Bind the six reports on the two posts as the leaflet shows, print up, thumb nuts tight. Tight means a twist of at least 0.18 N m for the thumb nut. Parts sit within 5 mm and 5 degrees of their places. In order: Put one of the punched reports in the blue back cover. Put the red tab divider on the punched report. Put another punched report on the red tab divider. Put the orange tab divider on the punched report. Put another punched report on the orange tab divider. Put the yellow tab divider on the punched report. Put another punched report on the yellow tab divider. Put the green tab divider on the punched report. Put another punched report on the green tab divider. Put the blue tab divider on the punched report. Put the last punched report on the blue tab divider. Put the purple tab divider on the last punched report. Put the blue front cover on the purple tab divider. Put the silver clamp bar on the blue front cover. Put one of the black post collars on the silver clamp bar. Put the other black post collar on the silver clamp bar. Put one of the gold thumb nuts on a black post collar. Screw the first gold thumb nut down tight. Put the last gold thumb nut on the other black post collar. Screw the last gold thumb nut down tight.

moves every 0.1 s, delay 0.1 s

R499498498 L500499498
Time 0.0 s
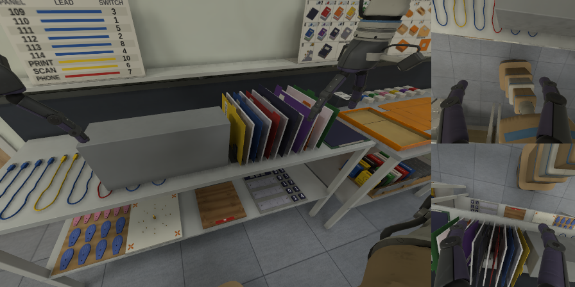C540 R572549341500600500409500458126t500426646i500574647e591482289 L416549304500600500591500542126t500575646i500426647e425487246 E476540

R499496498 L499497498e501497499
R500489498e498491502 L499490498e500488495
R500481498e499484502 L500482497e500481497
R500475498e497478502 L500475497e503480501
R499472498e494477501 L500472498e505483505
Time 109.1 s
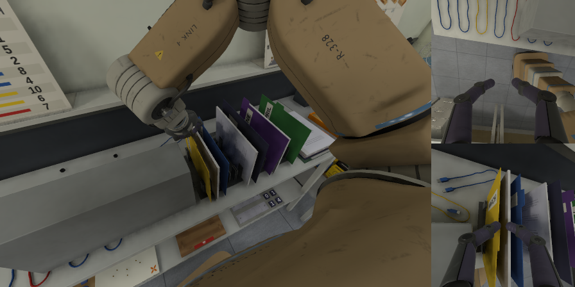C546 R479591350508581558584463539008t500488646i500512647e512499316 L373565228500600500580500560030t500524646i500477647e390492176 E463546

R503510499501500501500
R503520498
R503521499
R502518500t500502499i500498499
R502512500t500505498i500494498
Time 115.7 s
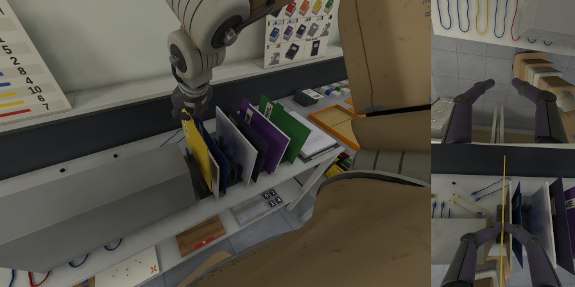C546 R480568345481587546591498542000t500493644i500505645e543487322 L372565228500600500580500560030t500524646i500477647e389492176 E463546

R502470500500500501500
R501470500500499501500
R502471500e507490489
R502470500500500501500e506490488
R501470500500500501500e505491489
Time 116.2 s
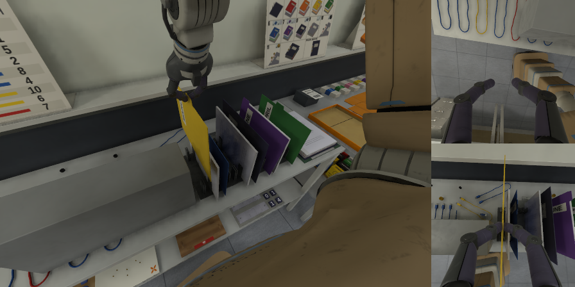C546 R481553345479587545590499543000t500493644i500505645e548482316 L372565228500600500580500560030t500524646i500477647e390492176 E463546

R501471500
R502471500500499500500
R502471499500499501500
R502472499
R502482500
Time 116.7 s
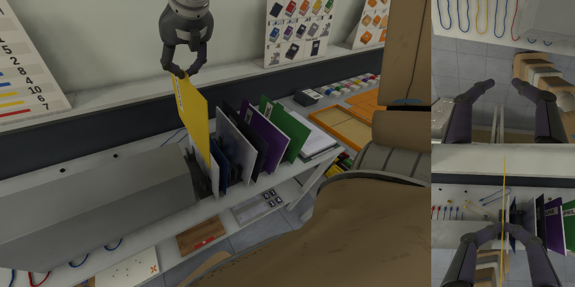C546 R481537345478587545590500544000t500493644i500505645e550477311 L372565228500600500580500560030t500524646i500477647e389492176 E463546

hold
R501498500
hold
hold
B499496500
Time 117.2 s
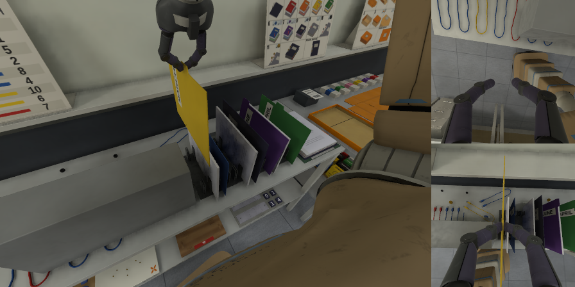C546 R481536345478587545590500544000t500493644i500505645e550477310 L372565228500600500580500560030t500524646i500477647e390492176 E463546

B498488500
B496479500
B494471500
B492463500
B491455500
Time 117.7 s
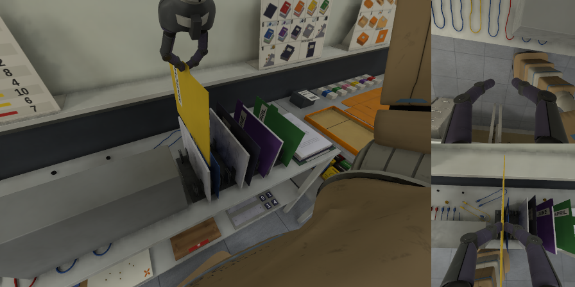C546 R481536346478587545590500544000t500493644i500505645e552477311 L373565228500600500580500560030t500524646i500477647e391491177 E463546

B490450501
B489444501
B488442500
B487439500
B487437500
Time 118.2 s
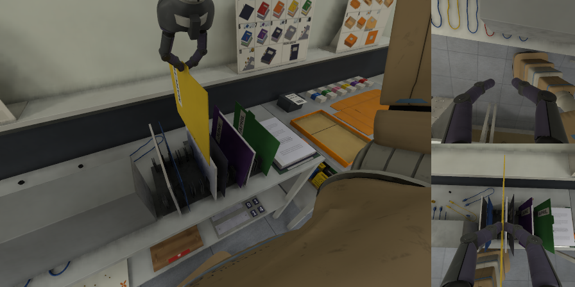C546 R481536345478587545590500544000t500493644i500505645e551477310 L373565228500600500580500560030t500524646i500477647e390492177 E463546

B488439500
B487437500
B488442500
B489445500
B490450500
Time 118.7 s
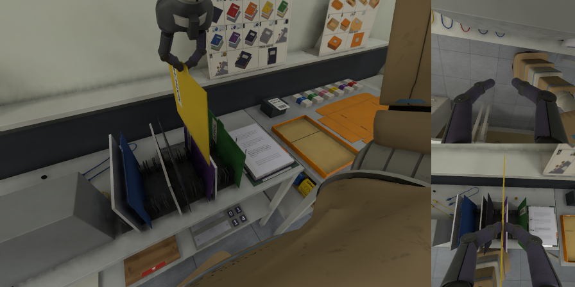C546 R480536345478587545590500544000t500493644i500505645e550477310 L372565228500600500580500560030t500524646i500477647e389492176 E463546

B491456501
B492463501
B494471500
B496479500
B498488500
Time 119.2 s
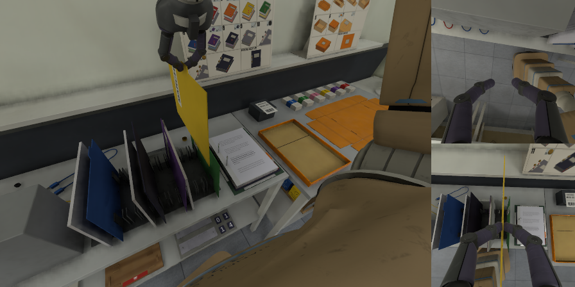C546 R480536345478587545590501544000t500493644i500505645e549477310 L372565228500600500580500560030t500524646i500477647e388492176 E463546

hold
hold
hold
hold
hold
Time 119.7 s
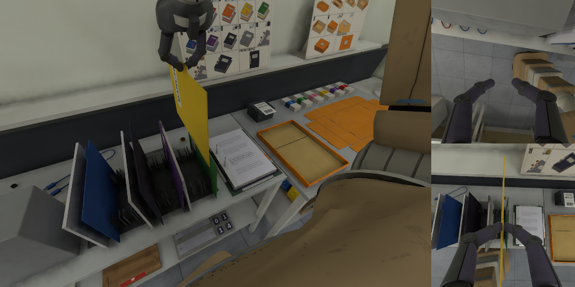C546 R481536345478587545590500544000t500493644i500505645e550477310 L372565228500600500580500560030t500524646i500477647e390492176 E463546

hold
hold
hold
R522499512497500506500
R543501525494500512500
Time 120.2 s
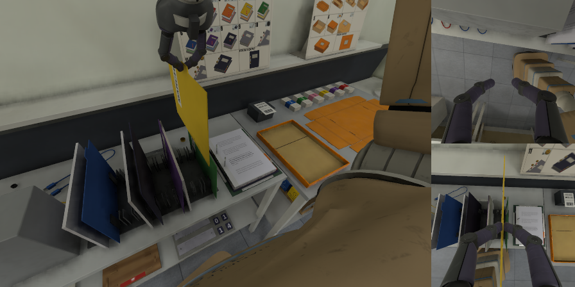C546 R484536347475587543590504544000t500493644i500505645e556478313 L373566228500600500580500560030t500524646i500477647e390492177 E463546

R551505528493500515500
R548509526493500515500
R540517521494500514500
R534526518493500515500
R531532515492500515500
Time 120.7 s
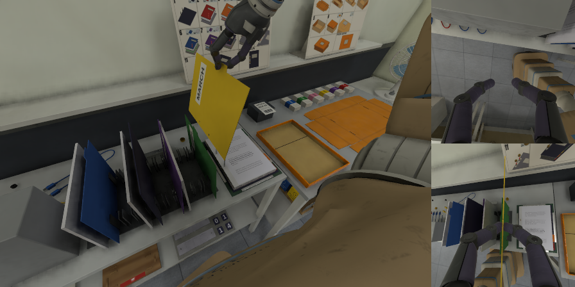C546 R505544360451581532584534542000t500493644i500505645e590501324 L372565228500600500580500560030t500524646i500477647e389492176 E463546

R531536514492500515500e542569507
R531537513493500515500
R530537513493501515500
R529536512493501515500
R529537512493500515500
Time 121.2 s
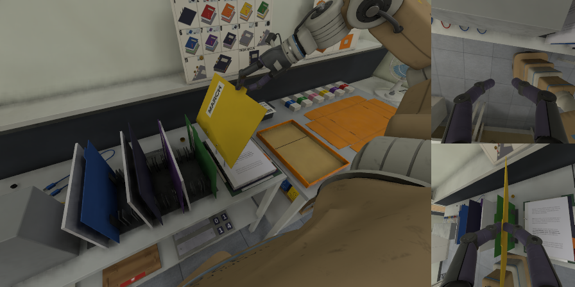C546 R519563367432570522572560535000t500493644i500505645e606531323 L372565228500600500580500560030t500524646i500477647e389492176 E463546

R529537513493500515500
R528537513493501515500
R526535511493501515500
R521531509494500512500e505505490
R513526505497500507500e504496496
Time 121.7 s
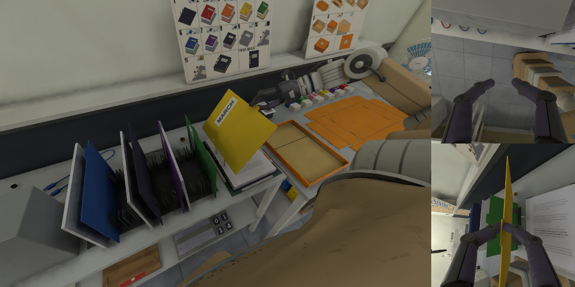C546 R534584375414549513550583524000t500493645i500505644e615551312 L372565228500600500580500560030t500524646i500477647e389492176 E463546

R505520500e502497498
R501511498e501499499
hold
hold
hold
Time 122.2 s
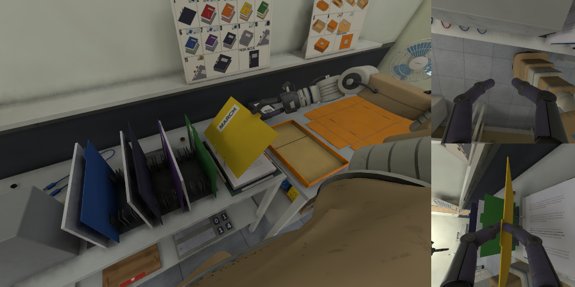C546 R536590375413547513549584524000t500493645i500505644e615550311 L372565228500600500580500560030t500524646i500477647e389492176 E463546

hold
hold
R499498498500500501500
R499497498
R499497498
hold
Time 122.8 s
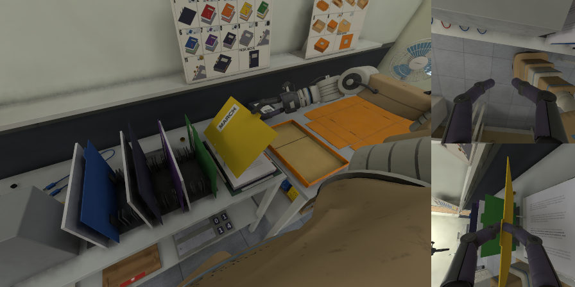C546 R535590375413547513549584524000t500493645i500505644e616550311 L372565228500600500580500560030t500524646i500477647e389491176 E463546

hold
R502502498502501501500
R504506498504502502500
R504507498504502502500
R504506499e502497498
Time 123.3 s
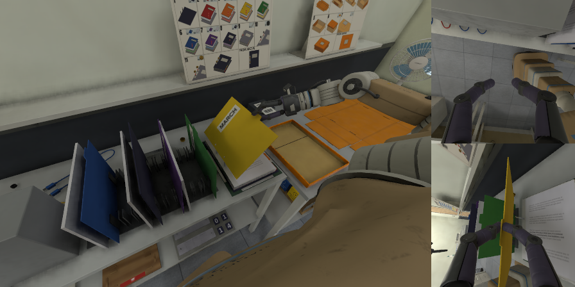C546 R536592375412545516548584526000t500493645i500505644e616551309 L372565228500600500580500560030t500524646i500477647e389492176 E463546

R504505500501500501500e501493501
R505505501e500495502
R510511504499500501500e498493506
R516518507497500501500e495489510
R518522507496499501500e492489514
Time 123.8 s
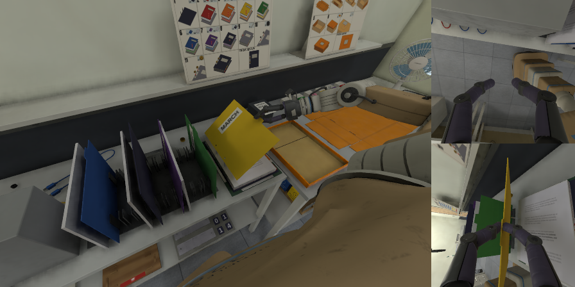C546 R540598377411544516546585526000t500493645i500505644e617549310 L372565228500600500580500560030t500524646i500477647e389492176 E463546

R516524507496499501500e489492516
R514524507496500501500e488494519
R512523506497500500500
R510519504
R507512502499500500500
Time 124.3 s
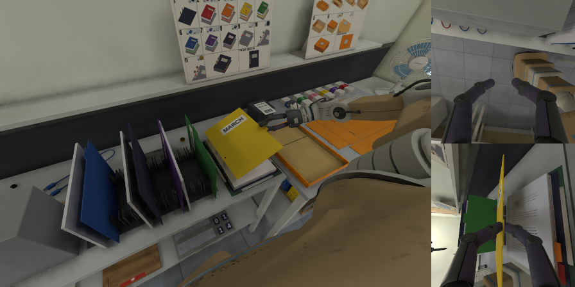C546 R549612382411544511546587520000t500493644i500505645e608545322 L372565228500600500580500560030t500524646i500477647e389492176 E463546

R504511499499500501500
R502512499
R502515499500500501500
R501515499
R501512498
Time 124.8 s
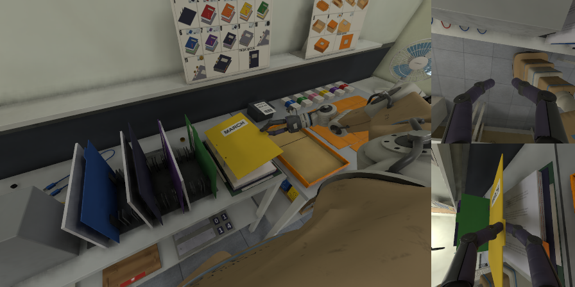C546 R550620382411544510545587519000t500493644i500506645e601555326 L372565228500600500580500560030t500524646i500477647e389492176 E463546

R500505498
hold
hold
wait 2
R501499499
hold
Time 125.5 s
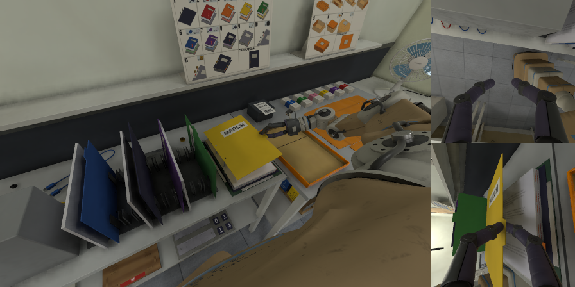C546 R551622382410543510544588519000t500494644i500506645e601558326 L372565228500600500580500560030t500524646i500477647e389492176 E463546

hold
Rt500518490i500470481
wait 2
R497489499
R495479499501500499500e511470498
R495476498501501499500e518466492
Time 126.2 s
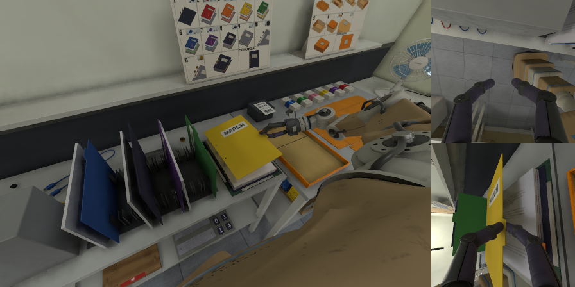C546 R550619382411543510545587519000t500494644i500506645e603551326 L372565228500600500580500560030t500524646i500477647e389492176 E463546

R495477495502501499500
R493478493
R490475492503500500500
R487472493503500499500
R486472492503500498500
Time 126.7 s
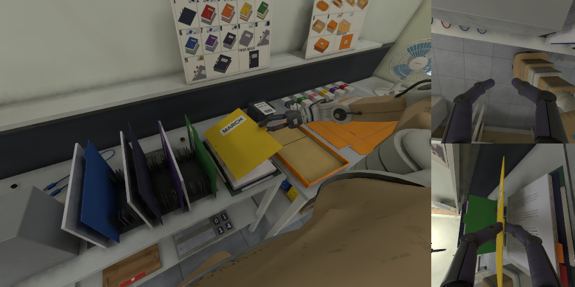C546 R546608380411543514545586522000t500493644i500505645e613544316 L372565228500600500580500560030t500524646i500477647e389492176 E463546

R484472490504500498500
R485474491
R487477493500499499500
R489479495499498498500
R489480495498498498500
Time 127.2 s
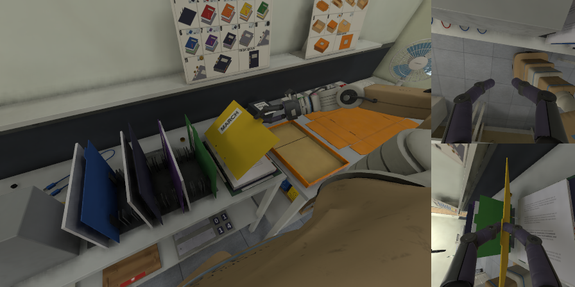C546 R539596376412545516548584525000t500493645i500505645e617544311 L372565228500600500580500560030t500524646i500477647e389492177 E463546

R491483496498499499500
hold
R498496498
hold
hold
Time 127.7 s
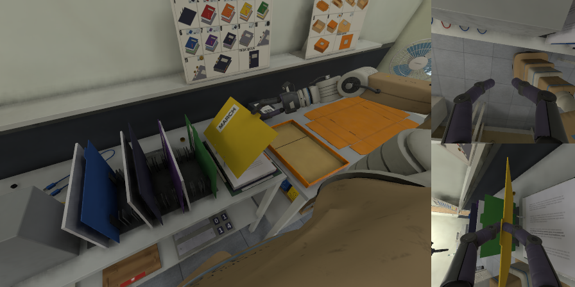C546 R535590375413547513549584524000t500492645i500505645e616543311 L372565228500600500580500560030t500524646i500477647e389492176 E463546

R502502498502501501500
R503505497504502502500
R504505497504502502500
R504504498503502502500
R503504499
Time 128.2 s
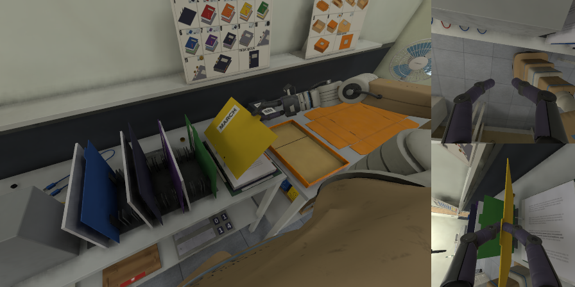C546 R537592375412545517548583527000t500492645i500505645e618544309 L372565228500600500580500560030t500524646i500477647e389492176 E463546

R504505501
R510512504498499501500
R516519507496499501500
R518523508496499501500
R517524507496499501500
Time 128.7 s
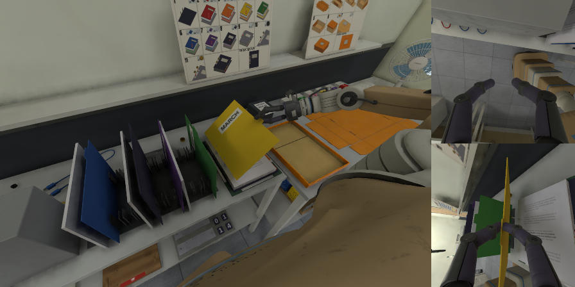C546 R542600378411544515546585525000t500493645i500505645e615544313 L372565228500600500580500560030t500524646i500477647e389492176 E463546

R515524507496499501500
R513523506497500500500
R510520504498500500500
R508517503498500501500e482509518
R505516501
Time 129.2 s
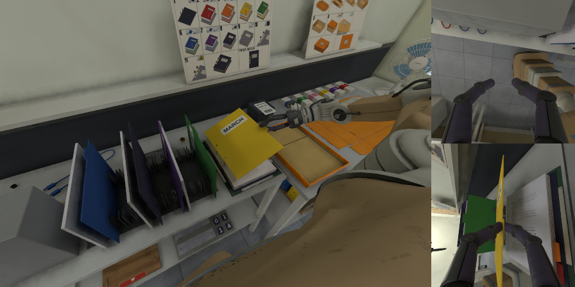C546 R549613381411544511545587520000t500493644i500505645e607546323 L372565228500600500580500560030t500524646i500477647e389492176 E463546

R504518499
R502515499500500501500
R501512499
R500508498
hold
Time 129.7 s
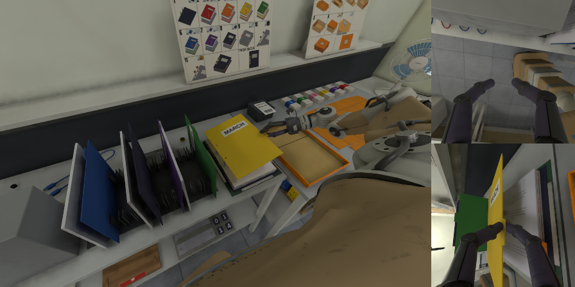C546 R551622382410543510544588518000t500493644i500506645e601557326 L372565228500600500580500560030t500524646i500477647e389492176 E463546

hold
Ri500470479
R499496499501500499500
R497487499
R496478498501500498500e515469493
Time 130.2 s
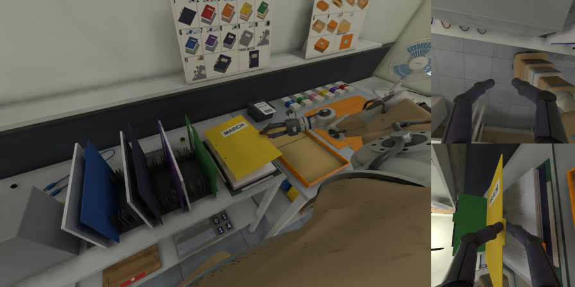C546 R550621382410543511545587519000t500493644i500506645e602554326 L372565228500600500580500560030t500524646i500477647e389492176 E463546

R494473496502500498500
R491471491502500499500
R488470491503500499500
R486470491504500498500
R485472491504501498500e511492485
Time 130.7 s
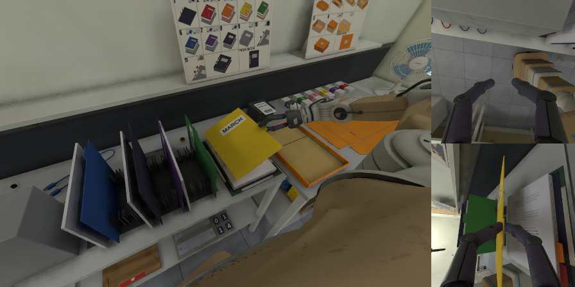C546 R546608380411544513546586522000t500493644i500505645e612544317 L372565228500600500580500560030t500524646i500477647e389492176 E463546

R484472490504501499500
R485475492502500499500
R487478494500499498500
R489479496498498498500
R490480496498498498500i500472481
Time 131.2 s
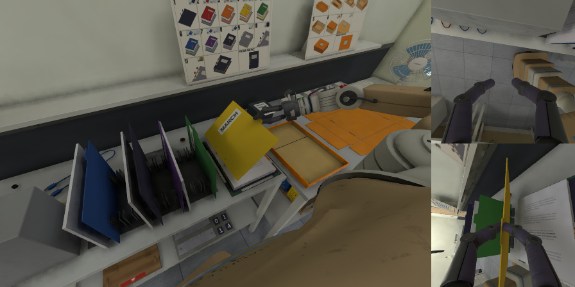C546 R538595376413547516549583526000t500492645i500505644e616542311 L372566228500600500580500560030t500524646i500477647e388492176 E463546

R492485497498498499500
R496492497499499500500
hold
hold
R500499499
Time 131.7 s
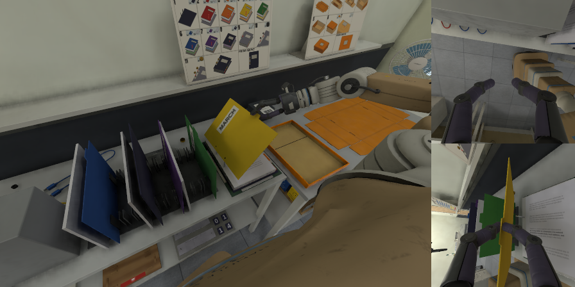C546 R535591375413548513550583525000t500492645i500504644e616541312 L372566228500600500580500560030t500524646i500477647e388492176 E463546

R500501498502501502500
R501502497505502503500
R503503497505502503500
R503503497504502502500
R503504499
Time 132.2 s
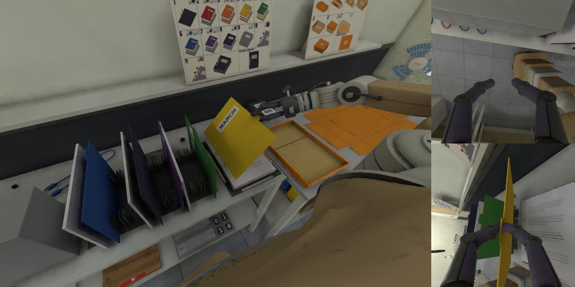C546 R536593375412544518548583529000t500492645i500504644e618542309 L372566228500600500580500560030t500524646i500477647e388492176 E463546

R504505500
R509510503499499501500
R515516506497499501500
R518522508495499501500
R518525508495499501500
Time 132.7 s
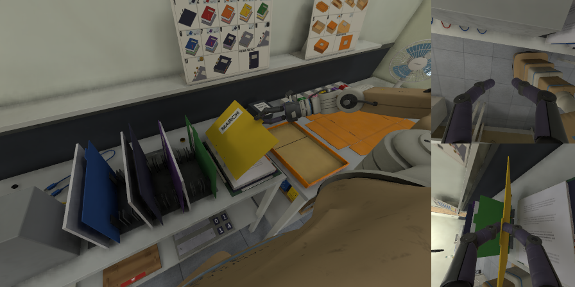C546 R542601378411544516546585526000t500492645i500504644e616542313 L372566228500600500580500560030t500524646i500477647e388492176 E463546

R516526508495499501500
R514526507495500501500
R512523505496500501500e484510518
R509519503498500500500e484513516
R506517502499500500500e483518514
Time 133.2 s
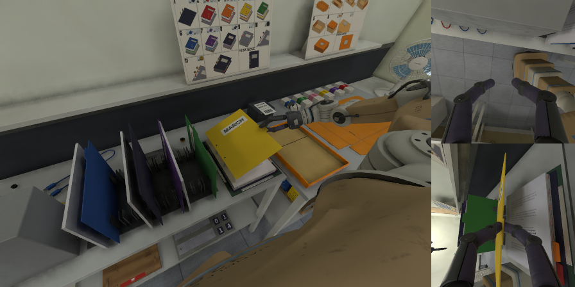C546 R549614381411544511545587519000t500492645i500505645e607546323 L372565228500600500580500560030t500524646i500477647e389492176 E463546

R505516501
R504516499500500500500
R501514499
R500508498
hold
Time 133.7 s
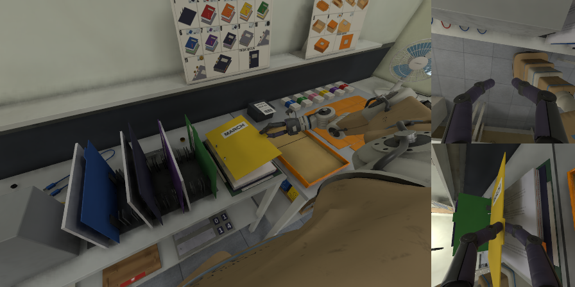C546 R551622382411544510545587519000t500493645i500505645e602556326 L372565228500600500580500560030t500524646i500477647e389492176 E463546

R501498499
hold
R501498500500500500500
hold
R501498499
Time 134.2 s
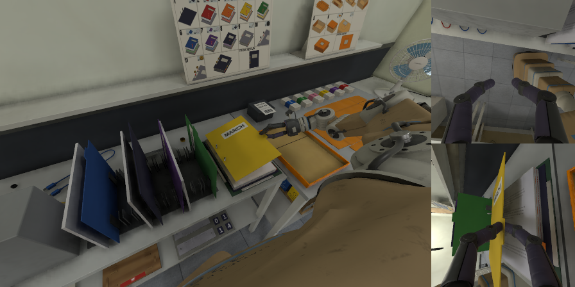C546 R551622382410543510545588519000t500493645i500505645e602557326 L372565228500600500580500560030t500524646i500477647e389492176 E463546

hold
hold
R500507499502500498500
R500517499503500496500
R500522499503500494500
R501522499502500494500
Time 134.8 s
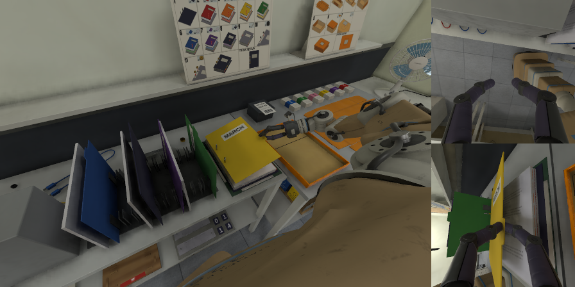C546 R550628382412546511548585521000t500493645i500505645e600559327 L372565228500600500580500560030t500524646i500477647e389492176 E463546

R502518500502500495500
R503515500502500496500
R502514500502500496500
R502513500502500496500
R501508500
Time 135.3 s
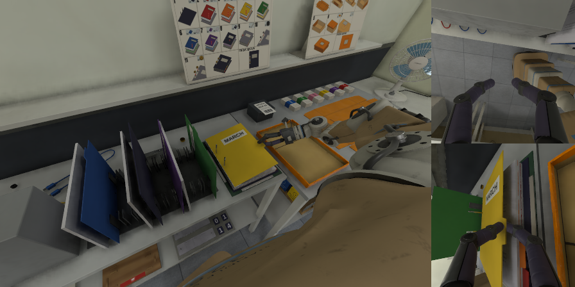C546 R551638382416553513554581524000t500493644i500506645e597564327 L372565228500600500580500560030t500524646i500477647e389492176 E463546

hold
R500499499501500499500
hold
R501498499
R501498499500500500500t500514494i500476486
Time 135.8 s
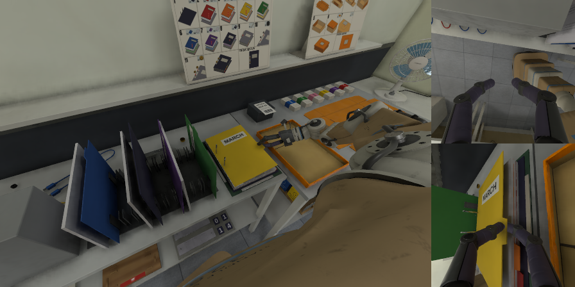C546 R551639382417554513555580525000t500494644i500507646e596564327 L372565228500600500580500560030t500524646i500477647e389492176 E463546

R501499500t500505498i500491496
R502499500t500499500i500501500
R503498501501499497500t500497500i500503500
R505497502503499494500t500495499i500504499
R507496502504500492500t500490500i500509499
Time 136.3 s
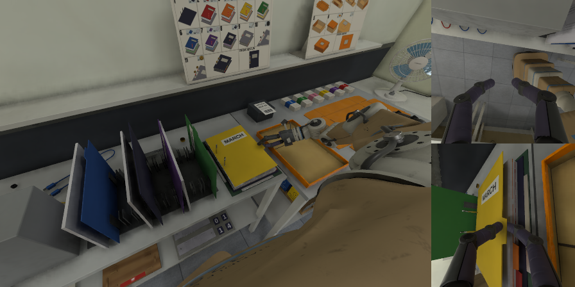C546 R552639383418556513557578526003t500490645i500510647e596562328 L372565228500600500580500560030t500524646i500477647e389492176 E463546

R508496502504500491500t500492501i500510500
R505498500503500494500i500509500
Rt500499501i500503500
R501498498500500499500i500499501
R500498499t500500501
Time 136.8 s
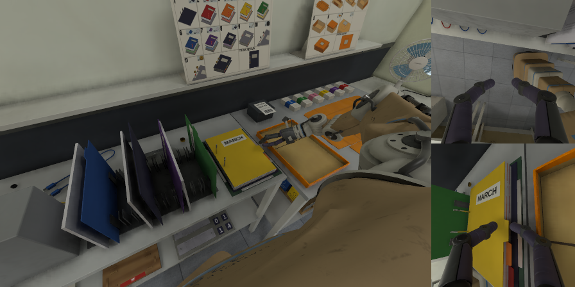C546 R555639384424563516564571529022t500482645i500520646e598555330 L372565228500600500580500560030t500524646i500477647e389492176 E463546

hold
Ri500499500
R500495499
R500482500e510482496
R501468500501500500500e521470489
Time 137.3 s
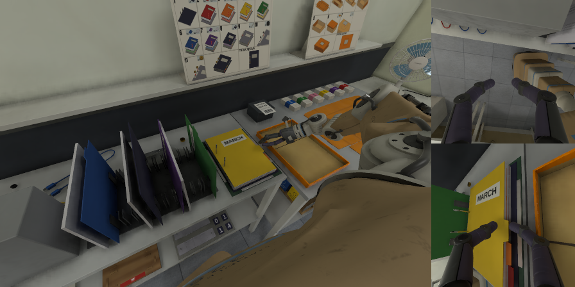C546 R555639384424563516564571529020t500482646i500518647e598554330 L372565228500600500580500560030t500524646i500477647e389492176 E463546

R496467497502500498500e525474482
R488473493502500496500
R484478490502499494500
R480476490503499492500i500499500
R468470485505499486500
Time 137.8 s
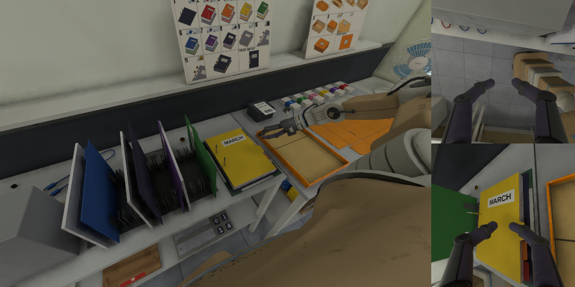C546 R550624382428566519569565532020t500482646i500518647e611545318 L372565228500600500580500560030t500524646i500477647e389492176 E463546

R456463479508499481500t500501500i500499500
R451460476510499479500
R450460476510499479500t500502499i500497499
R449461477510500479500t500501500i500499500
R449461477510500479500i500499500
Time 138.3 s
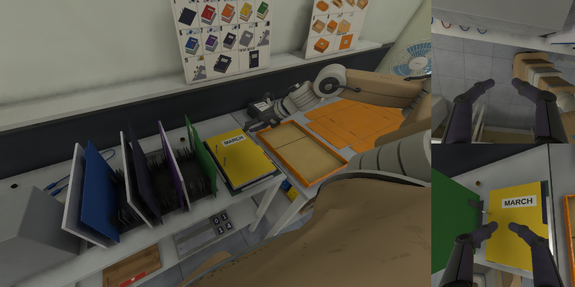C546 R527605372454583532585532541016t500483646i500516646e604537326 L372565228500600500580500560030t500524646i500477647e389492177 E463546

R449462476510500479500
R450465476509500479500e399433532
R450470476509500479500e388427510
R454478477509500480500e388436486
R456489478509500482500e395453469
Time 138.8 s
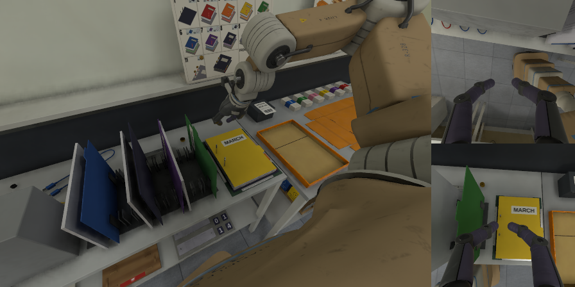C546 R502587360486586548589490545016t500484646i500516647e553504336 L372565228500600500580500560030t500524646i500477647e389492176 E463546

R458498479508501483500e402471457
R459504480508500484500e409487450
R464506483507499486500e427501454
R479504489504499492500e459505472
hold
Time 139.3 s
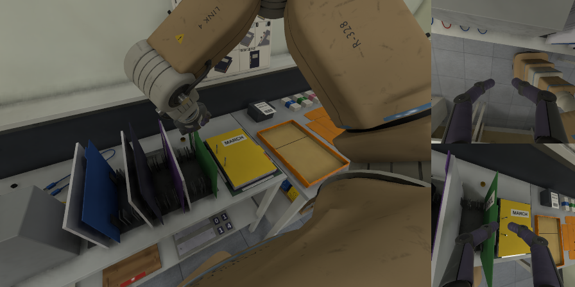C546 R482588351511579561581458540016t500484646i500516647e513497315 L373566228500600500580500560030t500524646i500477647e390492176 E463546

hold
hold
hold
hold
B501504500
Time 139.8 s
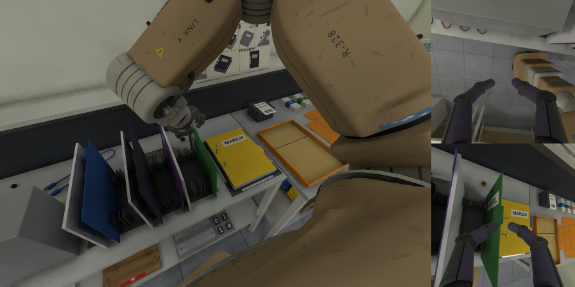C546 R481588351510578561581458540016t500484646i500516647e513497314 L373565228500600500580500560030t500524646i500477647e390492176 E463546

B503513500
B505526500
B507538500
B509548500
B511555500
